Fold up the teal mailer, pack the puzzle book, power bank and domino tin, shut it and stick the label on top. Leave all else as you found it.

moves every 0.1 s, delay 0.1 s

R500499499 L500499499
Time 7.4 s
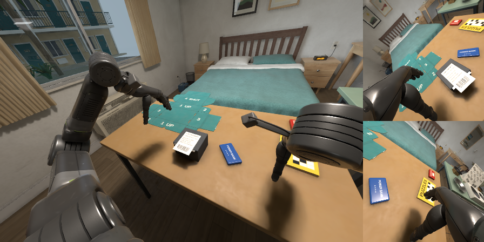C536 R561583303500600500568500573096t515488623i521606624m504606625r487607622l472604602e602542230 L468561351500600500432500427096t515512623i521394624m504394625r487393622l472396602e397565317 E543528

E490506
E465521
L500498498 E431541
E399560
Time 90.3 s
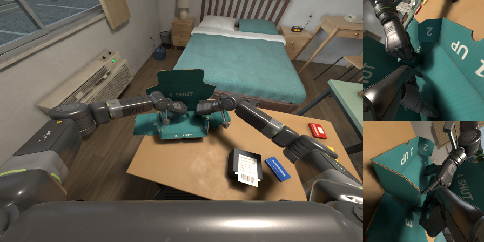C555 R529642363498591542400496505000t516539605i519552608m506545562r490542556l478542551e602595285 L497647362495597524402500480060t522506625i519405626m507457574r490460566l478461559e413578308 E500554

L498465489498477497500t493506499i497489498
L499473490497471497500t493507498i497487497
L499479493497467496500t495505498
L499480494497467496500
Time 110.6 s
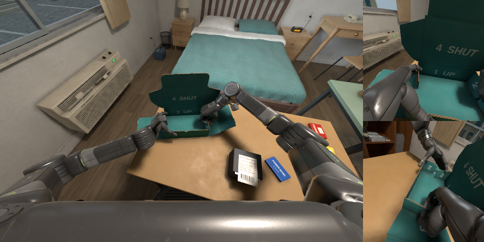C555 R535641345501597475400502502000t518538605i519553606m507544563r490543556l479542551e597590294 L485636341562573530544500410096t515526615i528379616m504382618r487379614l471384593e394605273 E500554

L502506502499491498500i474489486m509519502
Rt503517489i504484489 L502500502500496498500i502513511m499485497
R502502499t501507496i501493496 Li510520517m494475495
R502499499t500499500i500501500 Li511517515m493474494
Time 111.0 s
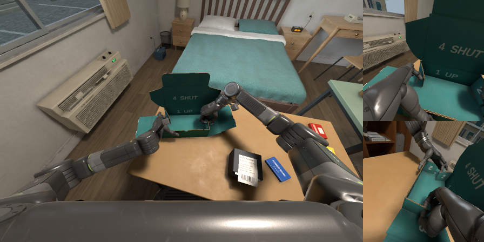C555 R535641344502597475400502502000t517538605i519553606m507544563r490543556l479542551e597590293 L486638342560571537551501414096t515526615i510360598m512408623r487379614l471384593e398609271 E500554

R502499499 Li503515511m496483495
R501498499t500498500i500502500 Li501506504m498493497
R500491499t500497500i500503500 Lm499497499
R500481499501500501500i500502500
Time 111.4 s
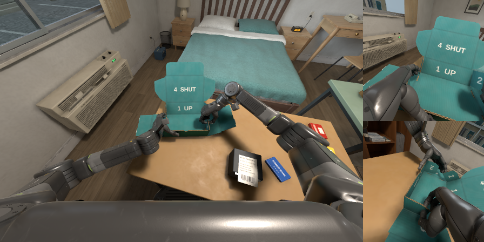C555 R536641344502597474400503502000t517537605i519554606m507544563r490543556l478542551e597590293 L486638342560571537552501414096t515526615i520379615m505382617r487379614l471384593e398609270 E500554

R503464500505502505500t500493501i499508501m500499503r500498502l500500501 Lr500501500
R506450501509503509500t499488501i498513501m500499507r500497504l501497503
R515444505511504512500t499486502i497518501m500499508r500498507l501498505
R523446509512504513500t499489501m500500506l500499503e527485485
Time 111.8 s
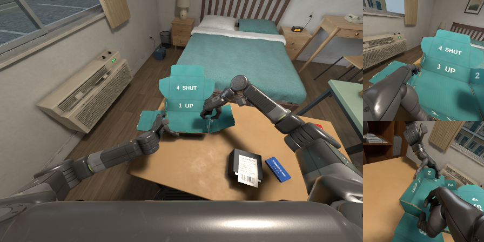C555 R537627344495598481400496505008t517530606i518562607m507543566r490541558l478541552e603587290 L486638342560571537551501414096t515526615i521380615m504380617r488379613l471384593e398609270 E500554

R528450513512504512500m499500505r500499504l500500502 Lr499501500
R528453514512504512500t500497500r500500502l500500502 Lt500499501
R518469509508502508500r500500502 L499500500
R507488503r500500502
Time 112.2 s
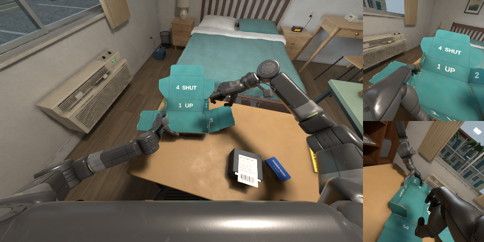C555 R547606350477597499403477508025t516519607i516575607m506543573r490540564l479539556e612581284 L486637342560571537551501414096t515526615i521380615m504380617r488379613l471384593e398609270 E500554

Rl500500502 Lt501499500
R499500500
Lr499501501
hold
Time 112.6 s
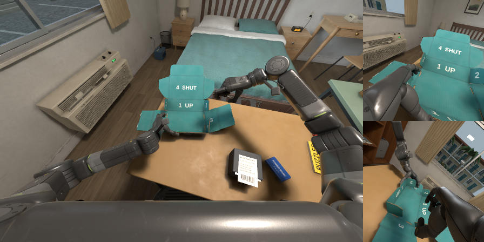C555 R549603351474597502404474508026t516519607i516575607m506543574r490540566l478539559e613581284 L486638342560571537551501414096t516526615i521380615m504380617r488379613l471384593e398609270 E500554

Rl501500501
R499499499 Lr500502501
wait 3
L500499499t499500501e505509491
Le512519479
Le519525471
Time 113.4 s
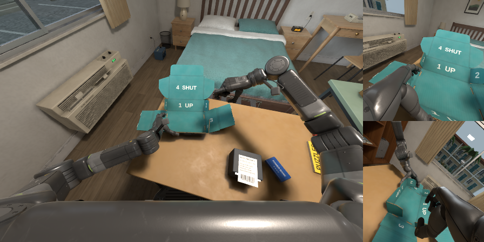C555 R548603351474597502404474508026t516519607i516575607m506543574r490540566l479539560e613581284 L486637342560571537551501414096t515526615i521380615m504380617r488380613l471384593e399610269 E500554

Le523525469
Lt499499500e526525469
Le530523469
Le533521469
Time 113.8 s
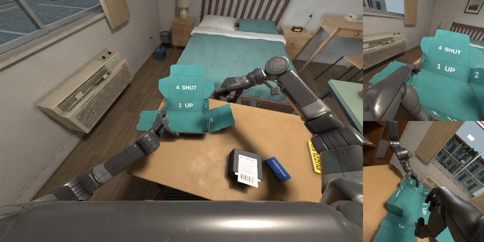C555 R548603351474597502404474508026t516519607i516575607m506543574r490540566l479539560e613581284 L486637342560571537551501414096t514526616i521380615m504380617r488380613l471384593e407620257 E500554

Lt501500500r499502501e536518470
Le539516471
R499499499 Le542513473
Lt501500499e532508481
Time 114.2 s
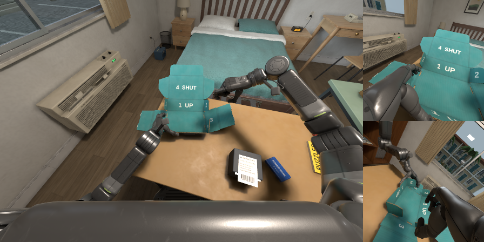C555 R548603351474597502404474508026t516519607i516575607m506543574r490540566l479539560e613581284 L486637342560571537551501414096t515526615i521380615m504380617r488380613l471384593e422628244 E500554

L499500500
hold
Lr499501501
hold
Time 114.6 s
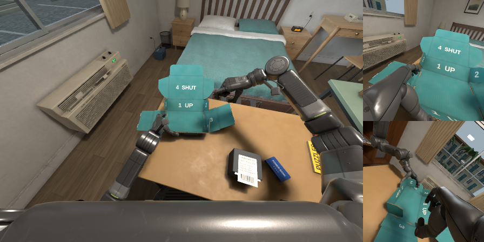C555 R548603351474597502404474508026t516519607i516575607m506543574r490540566l479539560e613581284 L486638342560571537551501414096t516525615i521380615m504380617r488380613l471384593e429630239 E500554

R499500501t500502500i500498500 L499498500
R495503508501501498500t500505500i500495500 L499490498t500501500e496499505
R489508517503502495500 L499479497e490498512
R485510522503502494500i500496500 L497470498500500501500t500501500e491497518
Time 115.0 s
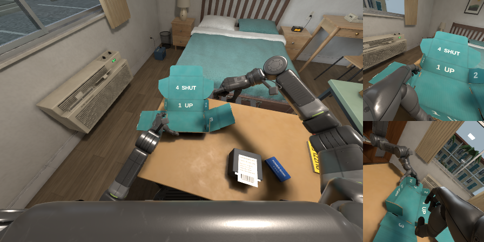C555 R547604354476597503403476509021t516521607i517572607m506543574r490540566l479539560e612581285 L486635341560571537552501414096t515526615i521380615m504380617r487380614l471384593e428630240 E500554

R486511523503502494500i500498500 L495466501500500500500t500499501i500501501m500502501l500502502e495497519
R487511523504502494500 L493474506501506495500t500492505i500507505m500507505r501501500l500507506
R488513522504502494500t500499500i500499500 L490486510504514490500t500488507i500511507m500512507r501500500l500511509
R489515521504501494500t501504498i501494498m500500498r500501499l500500498 L488493512505518486500t500489506i500512507m500512507l501511508
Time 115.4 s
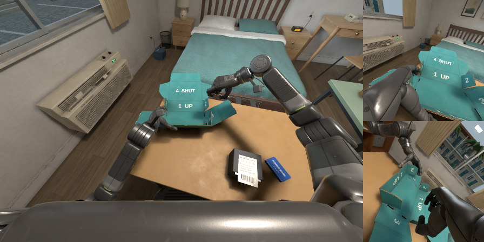C555 R542610364485599508402484510018t516524607i517569607m506543574r490540566l479539560e605581291 L484624343565568534547500412096t515522617i521384618m504384620r487381614l471388597e424628247 E500554

R491517520504501494500t500500499i500499500m500500501r500501500l500499500 L487493512505519485500t500493504i500512506m500512504l501509506
R494520518504502494500t501501500i500501500r500500501l500500501 L488492513505519485500t500496502i500511504m500511502l501510505
R497521516504502494500t500499501l500500501 L489492513506518486500t500499501i500497499m500511501l500508504
R499518513503502494500 L490494511505514488500m500512500l500508504e456466520
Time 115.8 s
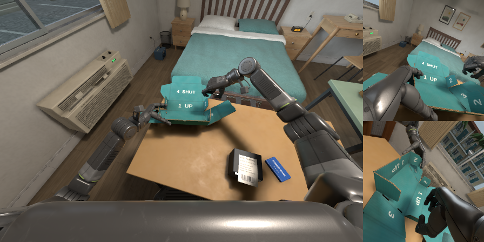C555 R540618372494599513401492512016t517525606i517568607m506543574r490540566l479539560e599582297 L481620347584551518521500402096t515514622i521398625m504400625r488380614l472401605e405620251 E500554

R499513510503502496500 L492495508504511490500m500512500l500501501e462465521
R500511508503501497500 L493496507503510491500m500511500l500502501e472469520
R500511506502501497500 L493497507502509492500t500487504i500508503m500501500r500502501l500499500e484479516
L493497508502509493500t500467505i500518505m500504499r500504502e497493510
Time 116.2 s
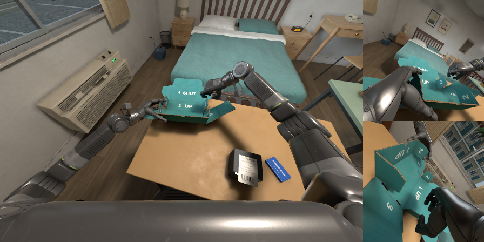C555 R540624377500599517401498514016t517525606i517569607m506543575r490540566l479539560e596583298 L478618351593537505504504400096t515514623i521390622m504414626r488381614l472405607e390607259 E500554

L494496508503509493500t500498501i500504502m500503500l500503501e511509504
L495495507503510492500t500505498i500501500m500505500r500508505l500508502
L497496504503508493500t500494501i500510502r500512506l500504502
Lt501467501i500521503m500507499r500516505l500502501
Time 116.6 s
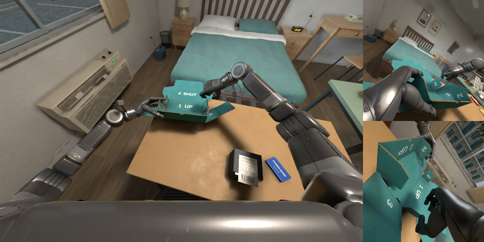C555 R540625377501599517401499514016t517525606i517569607m506543575r490540566l479539560e595583299 L476616354596527494491507401082t515505625i521399626m505417625r488387618l472410609e392608262 E500554

R500499499 Lt502450496i500526500m500511497r500517502
Lt502453495i499522500r500517501l501501500
Lt503457494i499525499m500506499r500513500l501502500
Lt503460493m500508499r500509500l501505501
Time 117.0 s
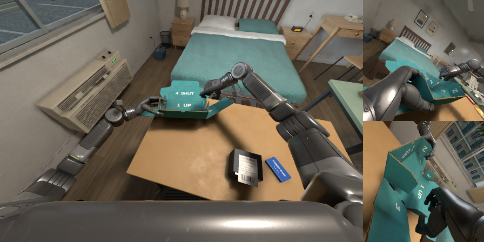C555 R540625377501599517401499514016t517525606i517569607m506543575r490540566l479539560e595583299 L476616354596526492490508401060t515492626i521411627m505422623r488408622l472409609e395610263 E500554

Li499520499m500509499r500506500l501507502
Lt502464494r500506500l501508502
R500488499t500501500i500499500m500500499r500500499
R500469500498499501500t500505499i500496499m500500498r500500498l500500498 Li500517500r500505500l503506501
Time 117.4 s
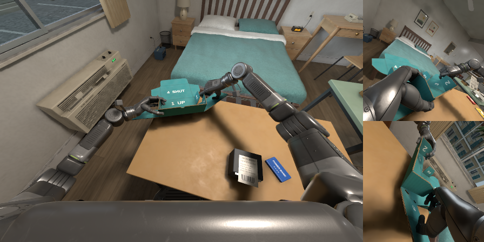C555 R540625377501599517401499514016t517525606i517569607m506543575r490540566l479539560e595583299 L475616354596526492490508401056t517490626i520414626m505424624r488414621l470411609e395610262 E500554

R499455498497499501500t501508498i501493498m501500497r500500497l500500497 Lt499463494r500505500
R495453494497499501500t501509497i502492497m501500497r500500497l501500497e502478508
R487464485496499501500t500497501i500502501m500500502r500500501l500500502 Lt498463494r500503500
R476482474496499501500i499505502m500500502l500500502
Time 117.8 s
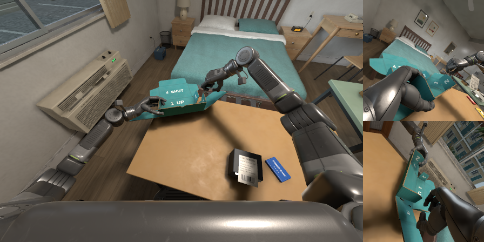C555 R539608376500599513401498513005t518533604i519562605m507543571r490540563l479539557e595576301 L476616354596526492490508401056t518490626i521413626m504425624r488415621l471412609e395610262 E500554

R476501473497500501500t499494502i499502502
R487513485t500502499i500495499 Lt497463494l504505501
R497520496t500501500i500498500
R500520499t500504500i500497501
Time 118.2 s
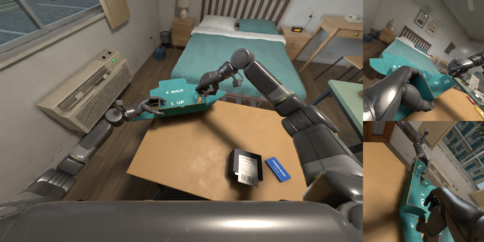C555 R531609368499599510401497513010t517528606i518563607m507543574r490540565l479539559e597578300 L476616354596526492490508401056t517490626i521413626m504425624r488415621l471411609e395610263 E500554

R501515499t500504499i500497499 Lt496463494m500506499
R500506499t501513495i502488494m500500498r500501498l500500498
Rt500502500i500499500m500500501r500500501l500500501
Rt501504499i501495499m500500499r500500499l500500499
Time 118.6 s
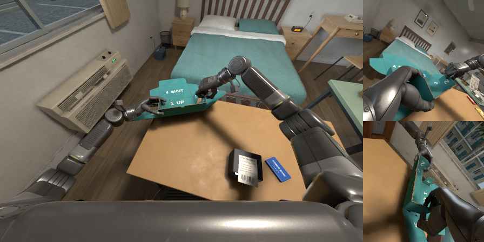C555 R531615368498600510401497513000t518536604i519557604m507543573r490540565l479539558e596581299 L476616354596526492490508401056t516490626i521414626m504424624r488414621l471411609e395610263 E500554

Rt500495503i499502504m500501502r500500502l500500501
Rt500501502i500498502
Rt500502502i500497502 Lt496463493r501504500l505506501
Rt500503501
Rt500504500i501495500
